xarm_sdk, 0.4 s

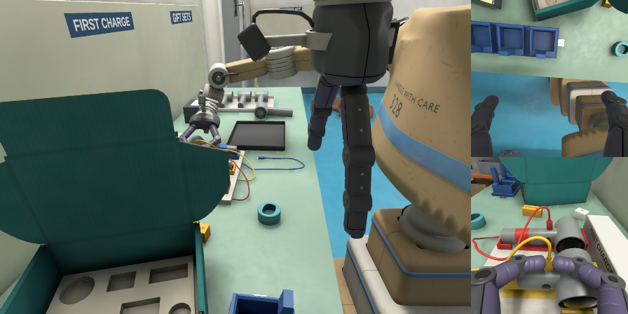R 551 -200 82, 12 91 -40, 99 -12 2, 6, tips 0 -12 130, 0 11 131. L 318 240 273, 0 0 -100, 0 -100 0, 126, tips 0 75 146, 0 -74 147. Base. Camera 397 482 419, 6 -88 -47, -100 -4 -5
right.set_servo_cartesian([551.0, -200.4, 82.5, 176.9, -66.6, 85.8])
right.set_gripper_position(41)
right.move_thumb(0.0, -11.9, 130.0)
right.move_index(0.0, 10.8, 130.8)
left.set_servo_cartesian([318.4, 240.0, 273.1, -179.9, 0.1, 0.0])
left.set_gripper_position(850)
left.move_thumb(0.0, 74.6, 146.0)
left.move_index(0.0, -74.0, 146.6)
base.move(0.0, 0.0, 0.0)

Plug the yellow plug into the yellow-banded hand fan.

right.set_servo_cartesian([553.5, -200.7, 80.8, 177.1, -66.4, 85.6])
right.set_gripper_position(0)
right.move_thumb(0.0, 7.6, 115.6)
right.move_index(0.0, -19.3, 106.0)
left.set_servo_cartesian([318.8, 240.1, 272.9, -179.9, 0.1, 0.0])
base.move(-0.1, 0.2, 0.0)
